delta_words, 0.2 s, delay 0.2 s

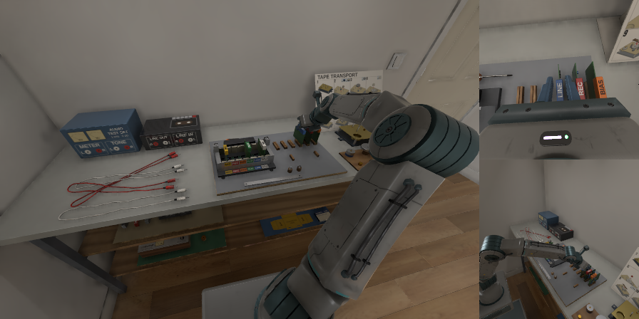R 289 405 713, -15 73 67, 97 -1 22, 24. Base. Camera 504, 0 65 76, 100 0 0

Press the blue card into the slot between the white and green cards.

R down 6 close 24 B500500500
